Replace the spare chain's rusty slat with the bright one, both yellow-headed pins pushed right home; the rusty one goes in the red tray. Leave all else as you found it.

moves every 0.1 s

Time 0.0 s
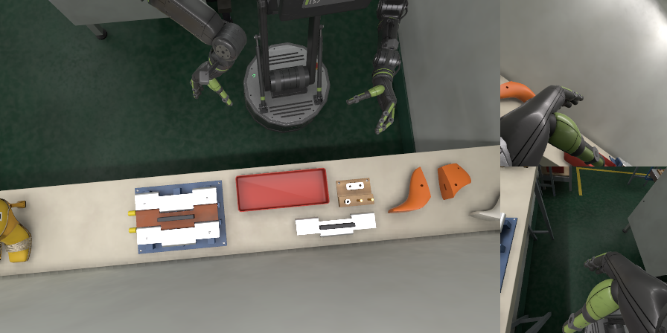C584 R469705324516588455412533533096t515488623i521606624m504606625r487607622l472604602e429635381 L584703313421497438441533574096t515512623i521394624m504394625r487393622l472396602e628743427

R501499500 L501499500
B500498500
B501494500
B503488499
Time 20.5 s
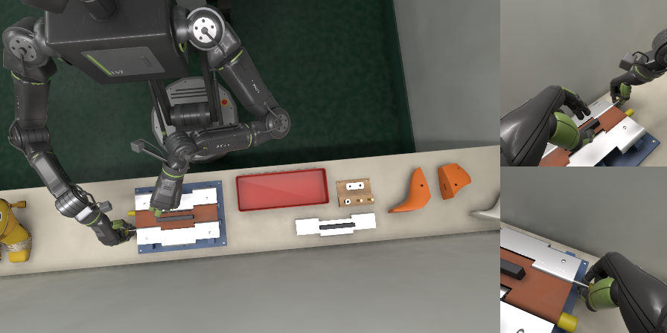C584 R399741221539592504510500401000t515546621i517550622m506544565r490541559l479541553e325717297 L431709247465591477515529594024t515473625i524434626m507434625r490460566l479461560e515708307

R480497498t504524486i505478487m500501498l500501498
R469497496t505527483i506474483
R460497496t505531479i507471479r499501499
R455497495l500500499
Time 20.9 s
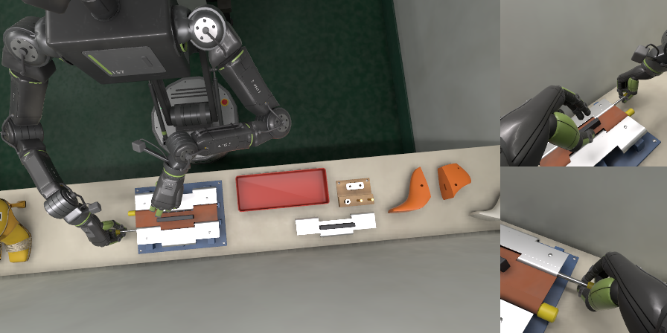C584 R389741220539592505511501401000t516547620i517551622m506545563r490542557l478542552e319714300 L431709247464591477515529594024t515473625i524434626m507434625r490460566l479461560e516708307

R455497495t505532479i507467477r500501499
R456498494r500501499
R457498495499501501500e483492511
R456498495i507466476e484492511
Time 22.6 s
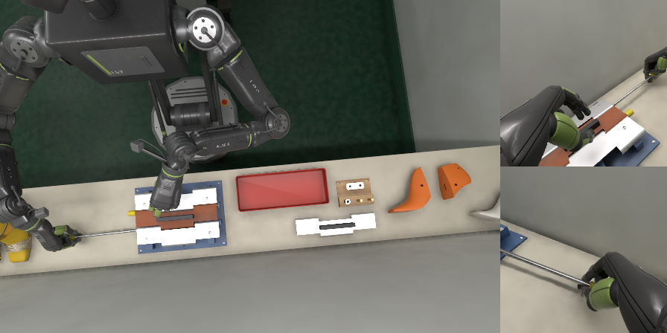C584 R353742216537593504510500401000t511549619i517553623m506545563r490543556l478542551e304706309 L431709247465591477515529594024t515473625i524434626m507434625r490460566l479461560e515708306

R505502502t503509496i502489495
R505500502t501499500i500501500
R505498502t500497500i499503500
R504497501t500500499i499500500
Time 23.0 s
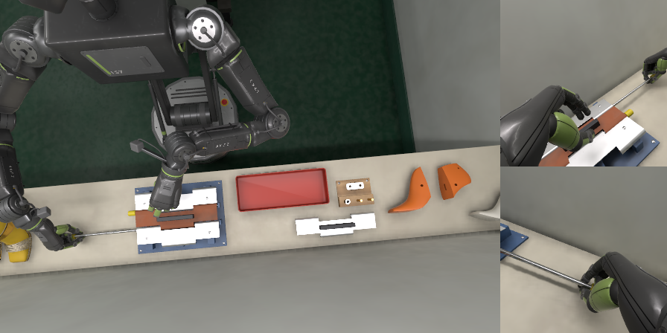C584 R355742216538593504510500401000t511546620i517556624m506545563r490543556l478542551e305707309 L431709247465591477515529594024t515473625i524434626m507434625r490460566l479461560e515708307

R502494501500500499500t501497500i500501500r500500501
R501489501t502487503i499507501m500499505r500499502l500499501
R502481501500500497500t504484504i499508501m500499504r500498506l501498505
R504476502500500495500t504483504i498509501m500499507r500499504l501499504
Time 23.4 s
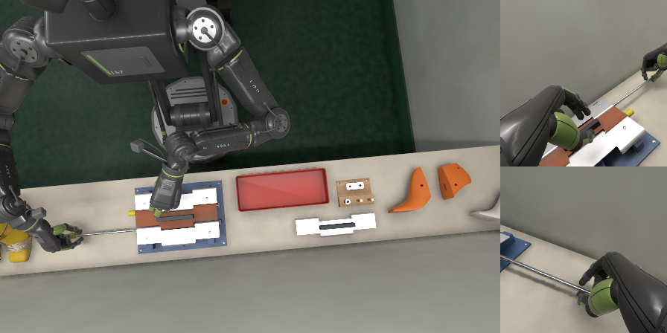C584 R356737216541591504510500401005t513533623i516563625m507544567r490541560l478540554e304706308 L431709247465591477515529594024t515473625i524434626m507434625r490460566l479461560e515708307

R510477506501500493500i498507500m500500504r500497504l500499503
R518479510501500490500i499504500m500501504r500498504l500499504
R525484514501500487500m500500502
R531489519502500485500m500500502l501500504
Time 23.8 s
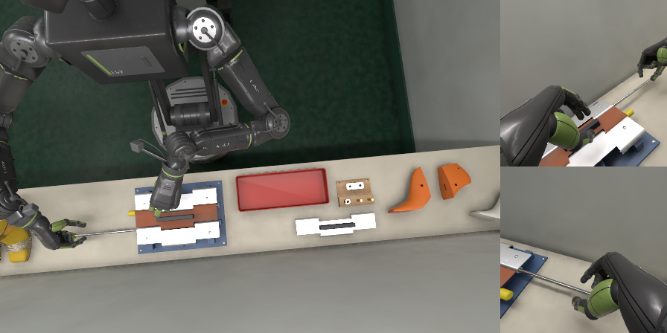C584 R364729220555584506510500401016t515526624i515568625m507544571r490539564l478539558e303705309 L431709247465591477515529594024t515473625i524434626m507434625r490460566l479461560e515708307

R535494522502500484500m500500502r500501501l501500502e504515511
R535498523501500484500r500501501
R532502521501500486500m500500502r500501501
R529505519501500488500
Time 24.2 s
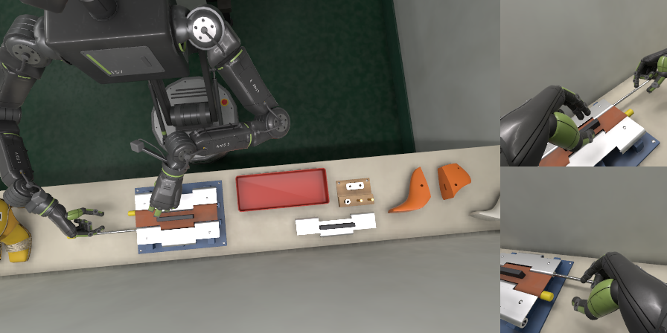C584 R379729229571570507510500400016t515525624i515568625m507544574r490540565l479539560e304712315 L431709247465591477515529594024t515473625i524434626m507434625r490460566l479461560e515708307

R523505515501500491500
R515503511501500494500
R507501506
hold
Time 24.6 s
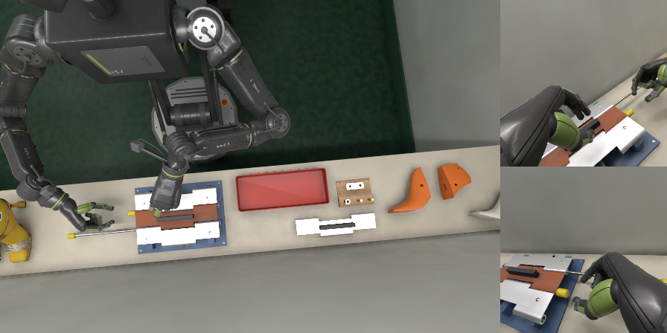C584 R385730233576564508510500400016t515525624i515568625m507544574r490540566l479539560e306715318 L431709247465591477515529594024t515473625i524434626m507434625r490460566l479461560e515708307

R501499501
hold
R501499501
R505503502500500499500
R510508503500500498500
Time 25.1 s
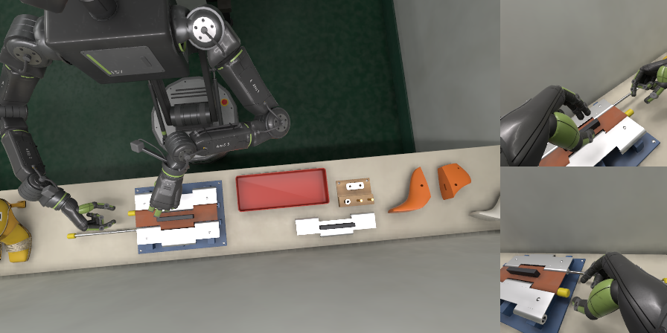C584 R386731233577563508510500401016t515525624i515568625m507544574r490540566l479539560e306716318 L431709247465591477515529594024t515473625i524434626m507434625r490460566l479461560e515708307

R517514503500500496500
R522516503500500495500
R522515503500500495500
R520511503500500497500
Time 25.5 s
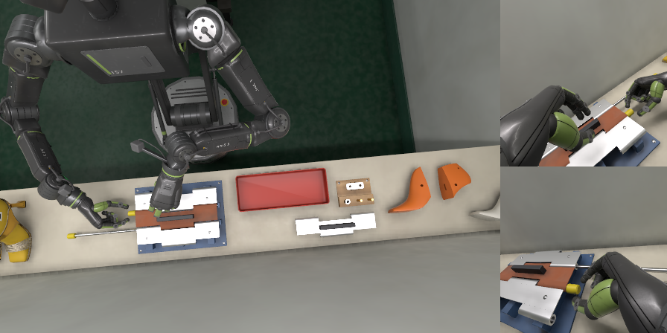C584 R395738234581558508510500401016t515525624i515568625m507544574r490540566l479539560e311721318 L431709247465591477515529594024t515473625i524434626m507434625r490460566l479461560e515708307

R518505503
R516501503500500499500t500505500i500495500
R513499502
R509498502t500505500i500495500
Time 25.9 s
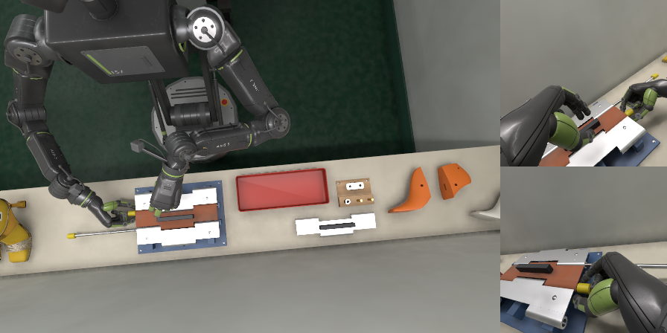C584 R401739235582557509510500401010t515529624i515564625m507544574r490540566l479539560e315724317 L431709247465591477515529594024t515473625i524434626m507434625r490460566l479461560e515708307

Rt500504500i501495500
R502498501t500504500i501495500
Rt500504500i501494500
Rt500504500i500500499
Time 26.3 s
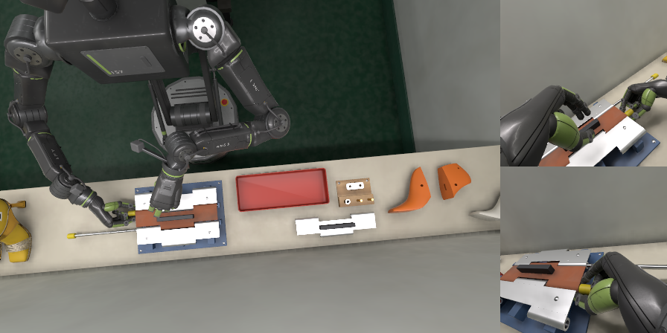C584 R401739235582557508510500401005t515533625i516561626m507544574r490540566l479539560e316725317 L431709247465591477515529594024t515473625i524434626m507434625r490460566l479461560e515708307

Rt500507498i501492497
R500499502500500501500t502520492i504479491m500500497r500500498l500500498
R498499501500500502500t503524489i505474489r500500497l501500497
R495498500499500503500t502523490m500500497
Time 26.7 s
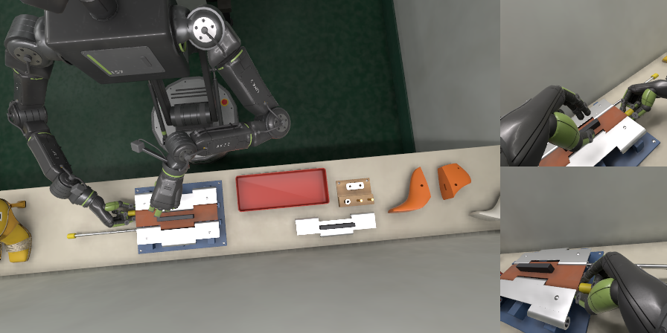C584 R402739235581558509511500401001t516536623i516558625m507544571r490540563l479539558e316724317 L431709247465591477515529594024t515473625i524434626m507434625r490460566l479461560e515708307

R492497500499500504500t502525489i504473487m500500497r500500497l501501497
R488497499499501505500t503529487i506471486m500500497r500500497
R485497499499501505500t504531484i507468483m500500497l500500498
R484497499499501505500m500500497r500500497l500500498
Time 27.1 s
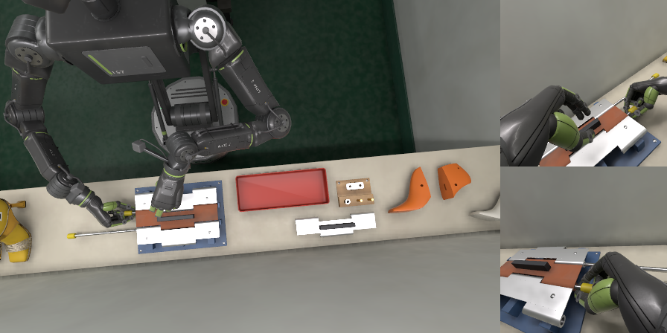C584 R399739235577564508510500401000t517538623i516555624m507545566r490540560l479539555e314723317 L431709247464591477515529594024t515473625i524434626m507434625r490460566l479461560e516708307

R487497499500500505500t503531484m500500497l500500498
R490497499t501529485m500501498r500501497l500501498
R492496499499500502500
R494496499t499528486m500500499l500501498
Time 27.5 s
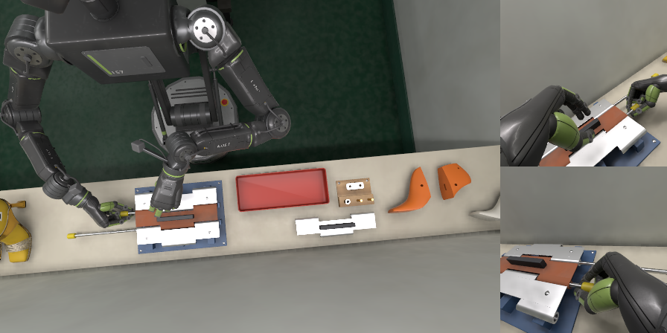C584 R397739235574567508511501401000t519540622i517553624m507546563r490541557l479540553e313721316 L431709247464591477515529594024t515473625i524434626m507434625r490460566l479461560e515708307

hold
Rr499501499l500501499
Rt499521490i504479489r500501499
R498495499499501503500t499507497i501492497m500500501r500501500
R501495500499501507500t500499500i500501500r500499501l500499501
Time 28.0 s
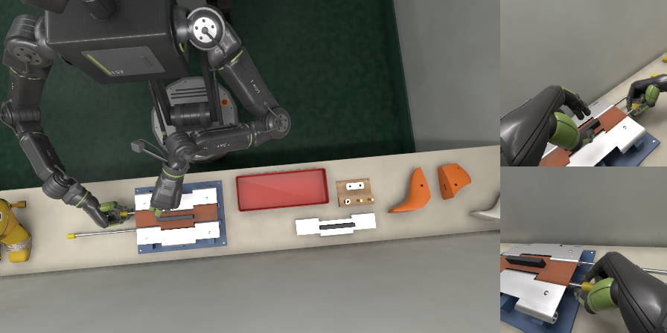C584 R396739235572569508511500401000t519540622i517554624m507547562r490542556l478541551e313721315 L431709247465591477515529594024t515473625i524434626m507434625r490460566l479461560e515708307

R505494501498500512500t500499500i500501500
R507495501498500515500
R507498501499500516500e512500484
R506500502499500515500t500500499
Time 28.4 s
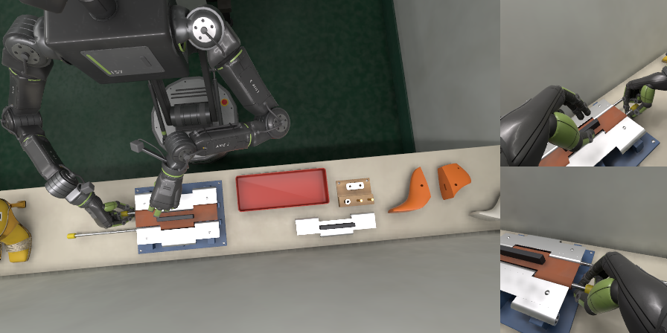C584 R398739235557582506510500401000t518538623i516556624m507547562r490540557l478540552e316720310 L431709247465591477515529594024t515473625i524434626m507434625r490460566l479461560e515708307

R505501502498500514500
R504502502498500513500t497501500m499497512r500500508l501499507
R502501501499500509500t499512497i502487495m499497509r500500506l501499505
R501500501500500505500t501522491i504478489m500499504r500501502l501500502
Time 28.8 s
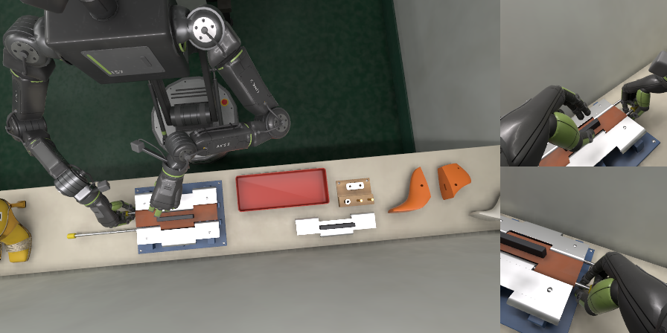C584 R399740235541591504510500400000t517540622i517553623m506543571r490540563l479539557e320720305 L431709247465591477515529594024t515473625i524434626m507434625r490460566l479461560e515708307

R499500501t503527487i506474485m500500497r500500497l501501498
R496499501500500501500t503522489i505478488m500500497r500500497
R491497500t503523487i504479487m500500497r500501497l500501498
R483498499r500501497l500500498 L498500501500501498500t500503500i500497500m500497500
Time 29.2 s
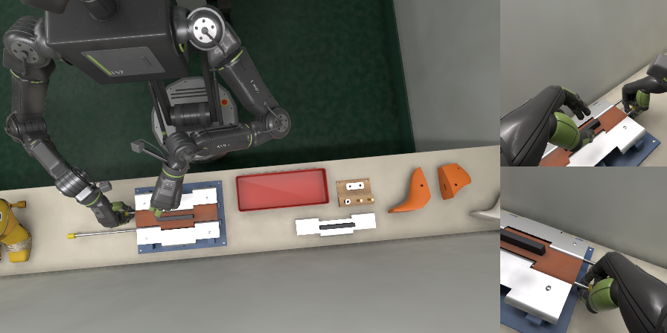C584 R398741235539592505510501401000t513544621i518548622m506544567r490541560l479540555e319719305 L431709247464591477515529594024t515473625i524434626m507434625r490460566l479461560e515708307

R472498498t507528484i506475483m500500497l500500498 L489504499500505494500
R463498497t508531481i506471479m500501498r500501498l500501498 L479509496500508490500t500502500
R458498495t509533479i507469477l500501498 L474513494500510487500
R455498495t510534478i507468477r499501498e476487515 L471514493500512486500
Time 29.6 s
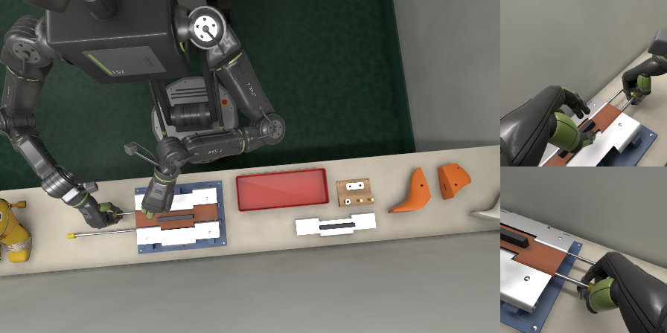C584 R386741234539592504510501401000t511544620i518548622m506546563r490542557l478541552e311715309 L425713245474595481528526592029t515475625i524431626m507431625r490460566l479461560e510706301

R455499496r499501499e477486516 L471514493501512486500
R455498496e478484515 L469514493501511487500
R457498495499500501500t511535478 L464513491500507491500
R458498496i507468477m500499500 L459513489499504495500
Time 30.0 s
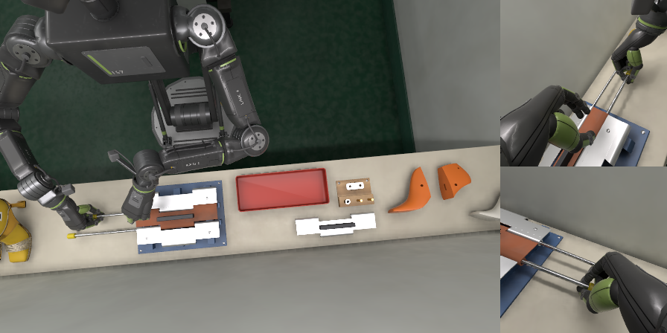C584 R370741232538592504510500400000t510544620i518547622m506546562r490543556l478541551e302709315 L412719241489598485546518587029t515475625i524431626m507431625r490460566l479461560e497703292

R460498496500500501500 L456511488
R462498496500500501500 L456510488
R462497497499500502500i507468476 L455511487500500500500e459497492
R462498497499500502500t511536478 L454513488e458494493
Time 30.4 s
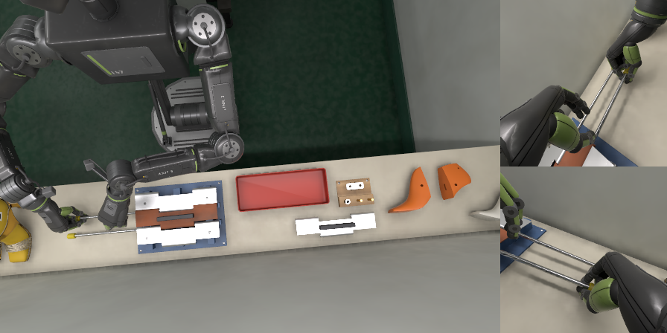C584 R356741230537593504510500401000t510544621i518547622m507545562r490543556l478541551e297703319 L393725235491599485548517586029t515475625i524431626m507431625r490460566l479461560e479703287

R466498497499500503500 L456515491e463487492
R470497498500500503500 L460518494e469481492
R476497498500500502500t511536477 L471520496e477485495
R481497499499500502500 L482520499t500494500i500507500m500505500e485491498
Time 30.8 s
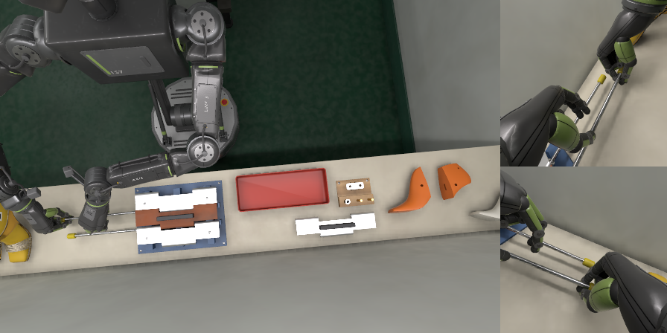C584 R344741229534594504510501400000t510545621i518547622m507545562r490543556l478541551e294699321 L376733232492599485549517586029t515475625i524431626m507431625r490460566l479461560e465696284

R485498500 L492520500e492494498
R488498500 L499515501t500494500i500507500m500505500e498495498
R492498500 L501509501t500495500i500505500m500505500e500498499
R493497500 L501503501t500498500i500502499m500503500e500499500
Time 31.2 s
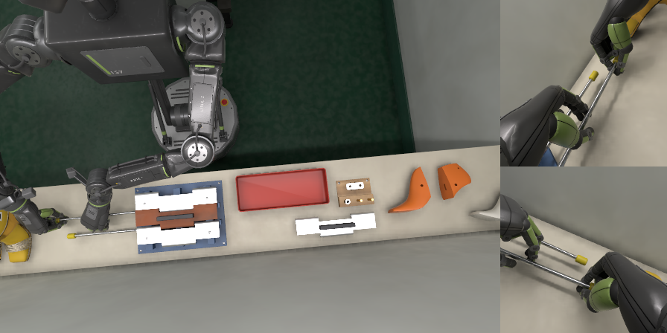C584 R341741229532595503510500400000t510545621i518547622m507545562r490543556l478541551e293698322 L373740231491598485548517586015t515469625i524439626m507437625r490460566l479461560e463694284

R493498500500500501500 Lt501491497i499506498m500505498r500500499l500500499
R493498500 Lt500499500i500501500m500501500r499500500l501500500
R494498500 Lt501492498i499504499m499504499r500500499l500500499
R494497500 Lt501486496i499507498m499506498r500500497l500500497
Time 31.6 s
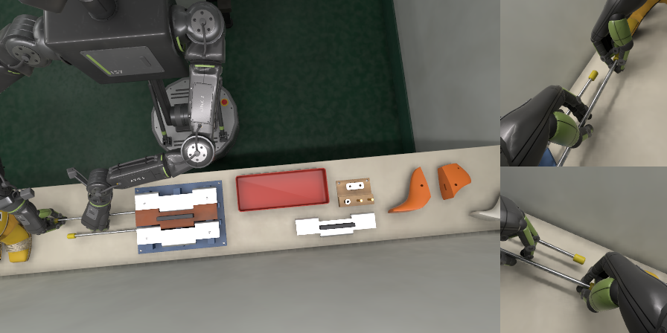C584 R339741229532595503510500400000t510545621i518547622m507545562r490543556l478541551e293697322 L373740231491598485548517586007t516464624i523443625m506441625r490460566l479461559e463694284

R493497500t512535478 Lt499502500i500498500m500500501r500500501l500500501
R491498501500500501500 L501497501t499506501i501496501r500500501l500500501
R488499500 L501496500t498508502i501495501
R487498500 L501496501t498505502m500499500
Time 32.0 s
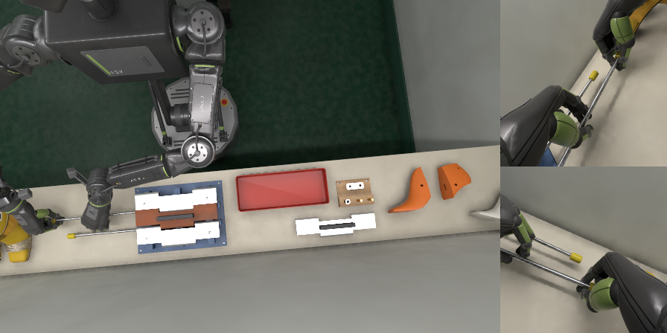C584 R337741228531595504510501400000t510545621i518547622m507545562r490543556l478541551e292697322 L374740231491598485548517586010t515466624i524441625m506441626r490460566l478461559e463694284

R488498500 L500496501i500499500
R491498500 Lt499499500i500501500
R497498501 Li500501500
Lt500497499
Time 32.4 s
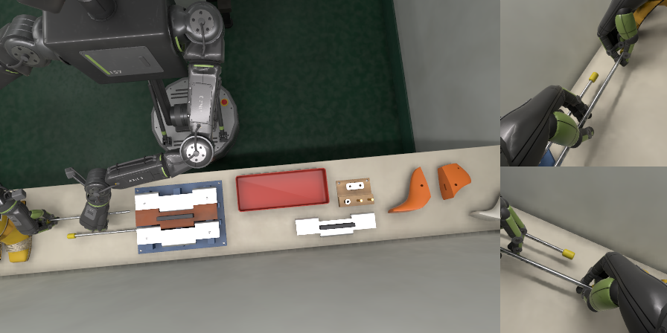C584 R333741228531595503509501400000t509548619i519543620m507545562r489543556l478541551e292696323 L373739231491598485548517586011t514467625i524441625m506441625r490460566l478461559e463694284

Rt513530481i506475482l500501499
Ri505478484m500500501
Rt513530481i505477483 Lt501499500
hold
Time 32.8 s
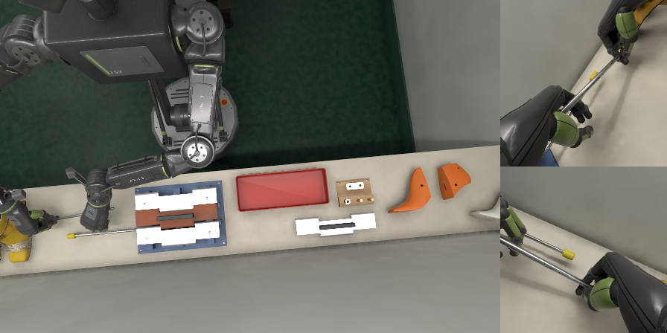C584 R333741228531595503509501400000t509551618i519540619m506546561r489543556l478542550e292696323 L373739231491598485548517586010t515466624i524441625m506441625r490460566l478461559e464694284

R501498501499499501500t512524486i504481488r500500499
R502498501499499502500t511517492i502487493r500501499 L501501502
R502497502500500504500t510510496i501494497m500499500 L501503502
R502497502500500505500t510503500i500500501 L502505501
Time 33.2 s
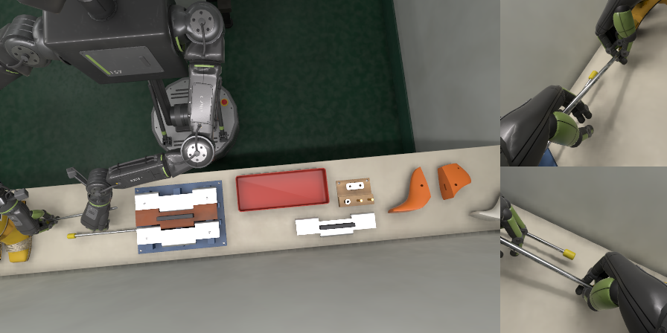C584 R333741228526596503510501400000t509550619i519542620m506546561r490544555l478542550e292695323 L373740231491598485548517586009t515465624i524441625m506441625r490460566l478461559e464694284

R502497501499500506500t510501501i499502501 L501506501
R502497501499500506500t510498502i499505502m500500501 L501507502
R502498501499500505500t510496502i499506502m500500502r500499501l501499501 L501505502t500510500i500490500m500490500
R502498501500499504500t509496503i498506503m500499503r500499502l501499502 L501502501
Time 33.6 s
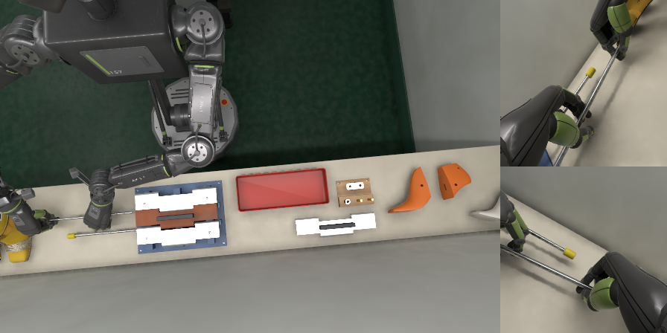C584 R333741228518598502510500400000t509547620i518545621m506545563r490543556l478542551e292695322 L374743232491599485548517586018t515470625i524437625m506436625r490460566l478461559e463696284

Rt509496503i498507503m500499503r500498503 L501500501
Rm500499503r500499503l501499503
Rt509497502m500500503r500499503
hold
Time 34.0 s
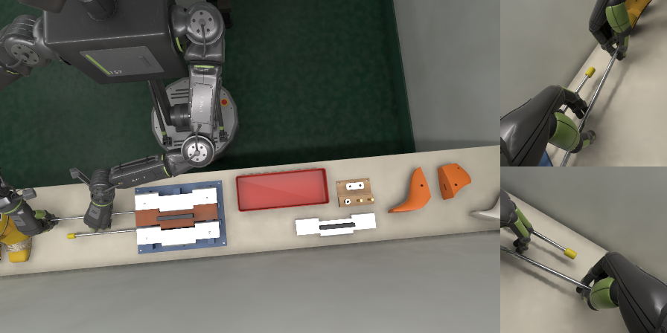C584 R333741228517598503510501401000t508546621i518546622m507544566r490542559l479541554e292695321 L373744232491598485548517586029t515475624i524431625m506431625r490460566l478461559e463696285

Rm500500502
Rl500500501 L501495501
L501490501
L502480501
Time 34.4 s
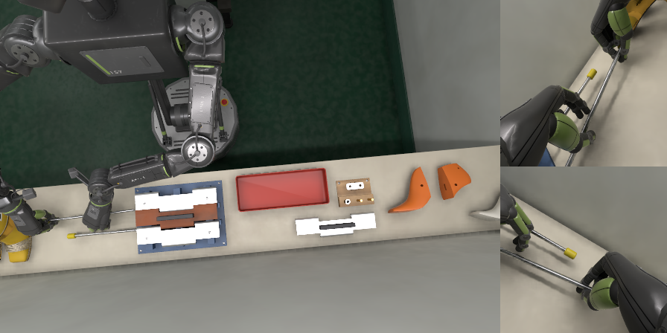C584 R333741228517598503510501401000t508546621i518546622m507544566r490542560l478540554e292695321 L373741232491598485548517586029t515475624i524431625m506431625r490460566l478461559e464695284

L505471501500499501500
L514467501501497502500m500501500e513480492
L527470500502494503500e524482493
L537474501503492504500e533489497
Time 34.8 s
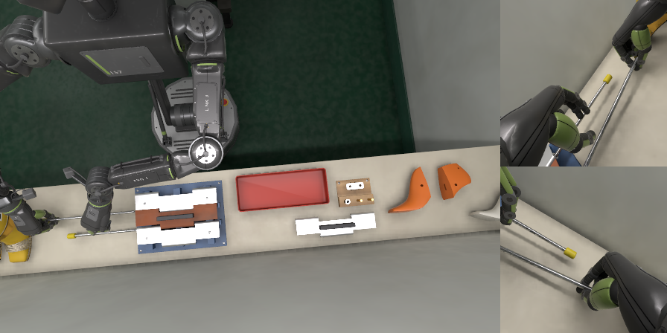C584 R333741228517598503510501401000t508545621i518546622m507544566r490542560l478540555e292696321 L381729232489598486542517589029t515475624i524431625m506432625r490460566l478461559e470689282

L543477501504491506500e537493500
L546479500505491506500
L546482500505490506500
L545486500505489507500
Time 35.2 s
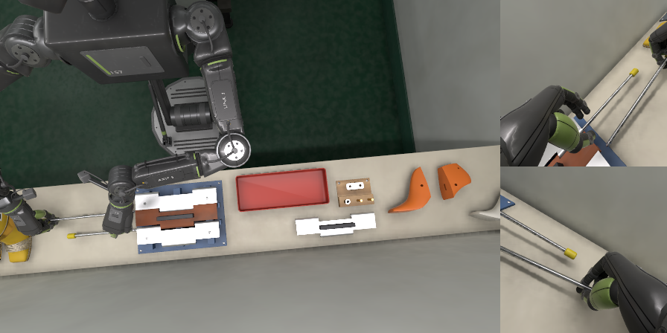C584 R334740228517598503510501401000t508545621i518546622m507544566r490542560l478540555e292695321 L400720231481598490527515595029t515475624i524431625m506432625r490460566l478461559e488687283

L545493500506487508500
L545499500507486508500e533503512
L544500500507486508500e532504514
L542500499506487508500e529505515
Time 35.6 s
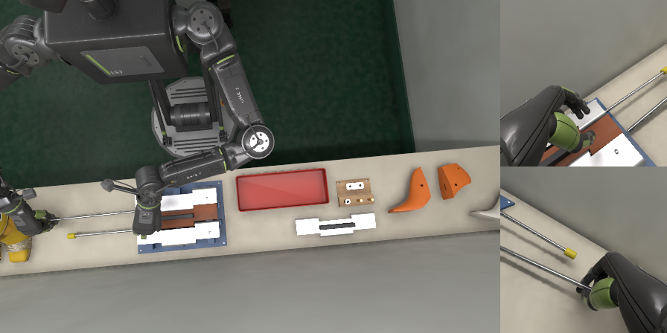C584 R333740228517598503510501401000t508545621i518546622m507544566r490542560l478540555e292696321 L419720231470595495506507600029t515475624i524431625m506432625r490460566l478461559e503689289

L541501500506487507500
L540503500505489506500
L537507502504492505500
L530508502502495503500
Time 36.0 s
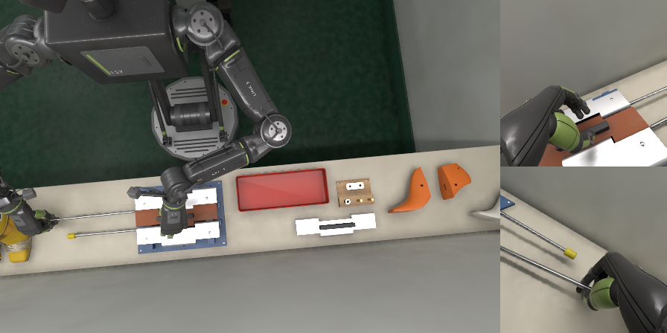C584 R333740228517598502510501401000t508545621i518546622m507544566r490542560l478540555e292695321 L435722231463593496491500600029t515475624i524431625m506432625r490460566l478461559e514692297

L520507502
L511504502
L504501502500500500500
L501499501
hold
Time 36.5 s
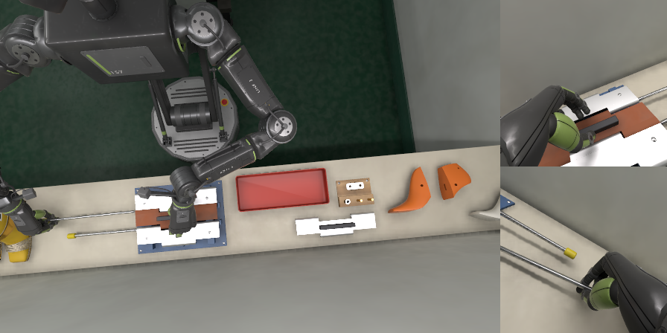C584 R333741228517598503510501401000t508545621i518546622m507544566r490542560l478540555e292695321 L438724231463593496490500599029t515475624i524431625m506432625r490460566l478461559e518693300

hold
L501503502t500499500i500501500
L500508503i499500500
L500513503500501501500t500494499i500502500m500502500r500500499
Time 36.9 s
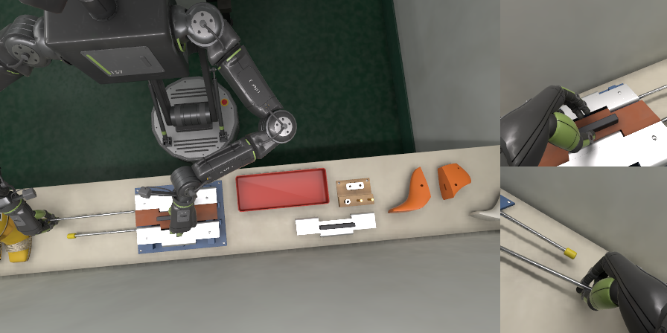C584 R333740228517598503510501401000t508545621i518546622m507544566r490542560l478540555e292695321 L438726232462593496490500600028t515474624i523432625m506432625r490460566l478461559e518694300

L500515502t500495500i500504500m500504500r500500501
L501514502t500495500m500505500r500500501
L501509501499500500500t500497500i500505500m500505500e500502501
L501504501t500496500i500505500m500505500
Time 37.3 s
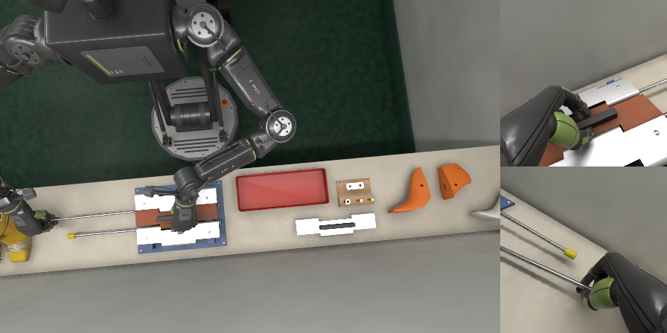C584 R333740228517598503510501401000t508545621i518546622m507544566r490542560l478540555e292695321 L438732232462592496491501600017t516469624i524437625m506438625r490460567l478461559e518696302

Li500505500m500505500
Lt500501500i500505500m500505500
Li500505500m500505500
Li500505500m500500499
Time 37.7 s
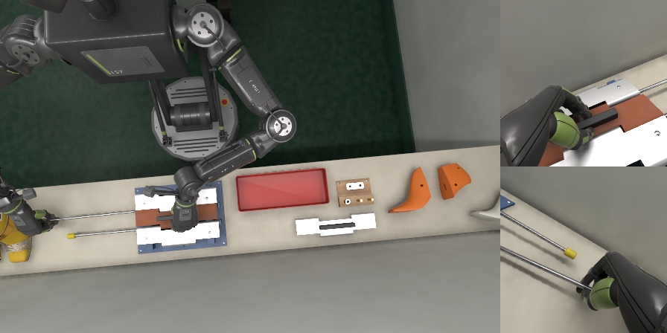C584 R333741228517598503510501401000t508545621i518546622m507544566r490542560l478540555e292696321 L438731232462592496491501600012t515470624i524442626m506442626r490460567l478461559e519696302

Lt500494499i500502499m500503499r500500499
Lt501483495i498506497m500507496r500500497l501500498
Lt502473490i497511495m499512494
Lt503472489i497513494m499513493r500500497l501500497
Li498514494r500500497
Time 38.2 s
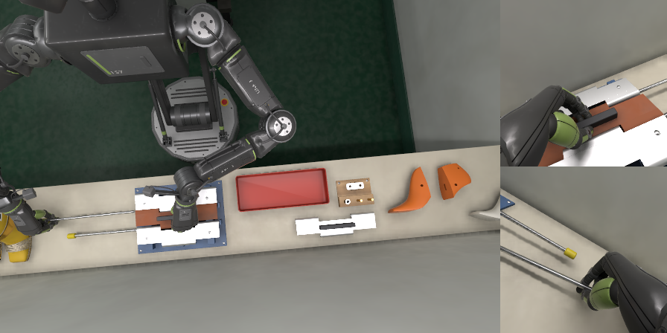C584 R333740228517598502510501401000t508545621i518546622m507544566r490542560l478540555e292695321 L438732232462592496491501600008t515466624i523443625m506443625r490460564l479461557e519696302

L502498499t503474489r500500497l501500498
L503496498i498513495r500500497l500500498
L502492499m499513494r500500497l500500498
L501487500
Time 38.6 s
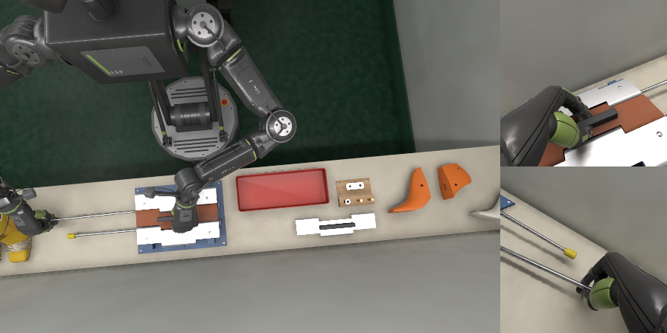C584 R333741228517598503510501401000t508545621i518546622m507544566r490542560l478540555e292695321 L439731231462592496491500600008t515466624i523443625m507443625r490460560l479461554e519695301

L501481501r500499497l500499498
L501475501
L502477501
L501483501m498514492r499499499l500499498
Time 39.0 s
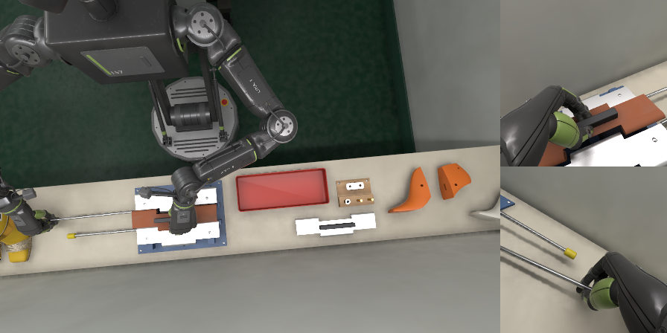C584 R333740228517598502510501401000t508545621i518546622m507544566r490542560l478540555e292695321 L439723231462592496491501600008t515466624i523443625m507443625r490459558l479460552e519692300

L501490501
L501495501500500500500
Lm499514493r500499499
hold
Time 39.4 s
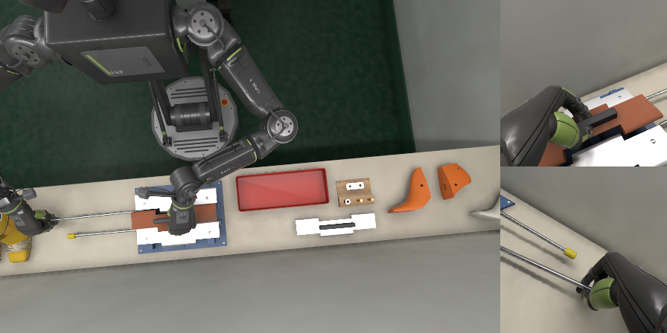C584 R333741228517598503510501401000t508545621i518546622m507544566r490542560l478540555e292695321 L439721231462593496491501600008t515466624i523443625m505443625r490458557l478459551e519691300

L502498502
L509497504
L518497506
L532496509
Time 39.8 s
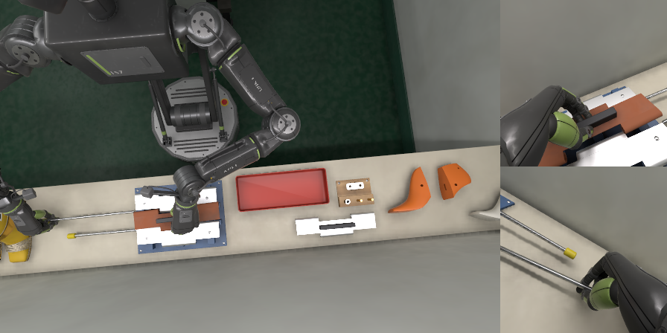C584 R333741228517598503510501401000t508545621i518546622m507544566r490542560l478540555e292695321 L442721232462593496491501600008t515466624i523443625m505443625r490458556l478459551e522691302

L544496512e530491527
L550495514e533488533
L551496515e531489536
L552497515e528490538
